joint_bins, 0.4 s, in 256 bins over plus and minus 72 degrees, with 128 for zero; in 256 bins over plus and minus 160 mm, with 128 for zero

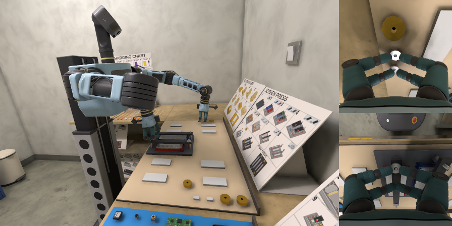R joints 87 25 -110 139 65 -82 28, 256 -51 60, 14 0 -99, 0 100 0, 10, tips 19 -12 109, 19 14 109, -19 6 107, -19 -6 107. L joints 76 54 -95 80 -92 80 -63, 491 330 11, -14 0 -99, 0 -100 0, 11, tips 19 14 109, 19 -14 110, -19 -9 109, -19 9 109. Torso joints 661. Base. Camera 494 -720 410, -21 93 -29, 98 19 -9

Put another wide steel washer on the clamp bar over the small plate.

127 128 126 127 126 129 128 0 128 128 128 128 128 128 128 128 128 128 128 128 128 129 128 129 128 128 128 0 128 125 127 128 132 127 128 130 127 128 126 127 128 128 128 128
